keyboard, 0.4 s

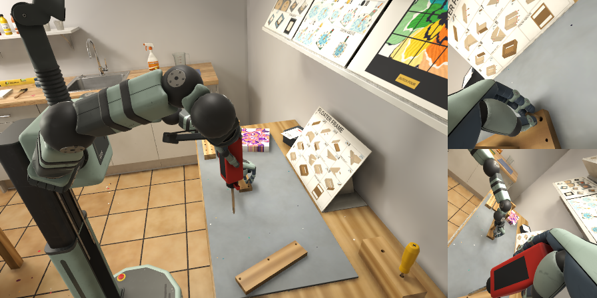R -20 343 519, 1 99 15, 20 -14 97, 25, tips -17 18 96, 18 50 103, 5 61 105, -12 61 102. L 58 755 951, 0 100 0, -88 0 -47, 2, tips 12 -31 105, 20 -45 105, 6 -46 105, -8 -34 54. Base. Camera 816, -3 53 85, 100 7 0

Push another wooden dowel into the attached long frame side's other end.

R> x15 index 0 -1 -1 L> a1 x2
